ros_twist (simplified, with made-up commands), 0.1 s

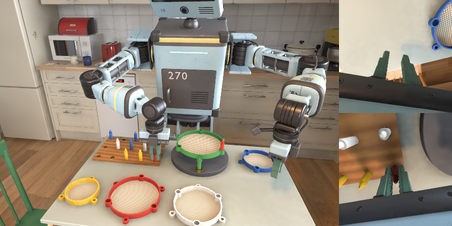R 446 -99 142, 1 0 -100, -2 100 -1, 13. L 549 321 201, 0 0 -100, -87 50 0, 26. Base. Camera 1178 65 673, -90 -13 -41, -14 99 0

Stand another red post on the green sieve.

right_twist: {linear: {x: -0.007, y: 0.012, z: 0.121}, angular: {x: 0.00, y: 0.00, z: 0.00}}
right_gripper: {position: 0.000}
left_twist: {linear: {x: 0.000, y: 0.000, z: 0.000}, angular: {x: 0.00, y: 0.00, z: 0.00}}
left_gripper: {position: 0.026}
cmd_vel: {linear: {x: 0.000, y: 0.000}, angular: {z: 0.00}}
